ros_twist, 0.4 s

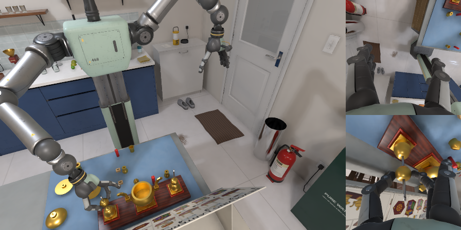R 682 -213 155, 34 30 -89, -65 76 1, 32, tips 0 -25 145, 23 86 142, 0 24 146, -23 78 145. L 456 472 517, 0 0 -100, 0 -100 0, 126, tips 0 76 145, 23 -74 147, 0 -74 147, -23 -74 147. Base. Camera 1144 -89 906, -71 33 -63, 45 89 -3

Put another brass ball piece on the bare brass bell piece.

right_twist: {linear: {x: -0.001, y: 0.000, z: -0.086}, angular: {x: 0.00, y: 0.00, z: 0.00}}
right_gripper: {position: 0.017}
right_thumb: {thumb_x: 0.000, thumb_y: 0.000, thumb_z: 0.000}
right_index: {index_x: 0.000, index_y: 0.000, index_z: 0.000}
right_middle: {middle_x: 0.000, middle_y: 0.000, middle_z: 0.000}
right_ring: {ring_x: 0.000, ring_y: 0.000, ring_z: 0.000}
left_twist: {linear: {x: 0.000, y: 0.000, z: 0.000}, angular: {x: 0.00, y: 0.00, z: 0.00}}
left_gripper: {position: 0.126}
left_thumb: {thumb_x: 0.000, thumb_y: 0.000, thumb_z: 0.000}
left_index: {index_x: 0.000, index_y: 0.000, index_z: 0.000}
left_middle: {middle_x: 0.000, middle_y: 0.000, middle_z: 0.000}
left_ring: {ring_x: 0.000, ring_y: 0.000, ring_z: 0.000}
cmd_vel: {linear: {x: 0.000, y: 0.000}, angular: {z: 0.000}}
